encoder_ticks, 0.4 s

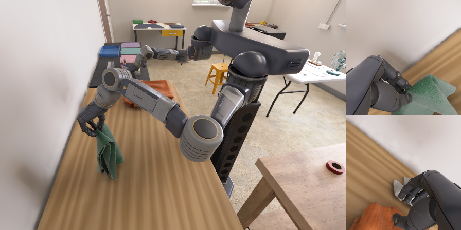R joints 82 65 -83 106 53 -63 22, 499 -352 981, 9 0 -100, 100 -1 9, 30, tips 15 25 124, 21 69 125, 4 69 125, -12 70 122, -27 71 109. L joints 37 87 -77 83 61 -74 43, 616 161 1070, 0 0 -100, -100 6 0, 3, tips 14 -34 125, 22 -51 126, 3 -53 126, -13 -49 122, -28 -49 109. Torso joints 611. Base. Camera 448 661 1507, -19 -76 -62, -98 22 4
2981,2792,1106,3252,2650,1326,2297,30,15,25,124,21,69,125,4,69,125,-12,70,122,-27,71,109,2466,3041,1169,2990,2739,1202,2536,3,14,-34,125,22,-51,126,3,-53,126,-13,-49,122,-28,-49,109,611,0,0,2048

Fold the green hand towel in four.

2983,2788,1102,3251,2644,1331,2295,30,15,25,124,21,70,125,4,69,125,-13,69,121,-27,71,109,2408,2891,1355,2990,2571,1078,2443,0,18,-67,112,19,-32,118,4,-42,121,-12,-47,121,-28,-49,109,616,0,0,2048
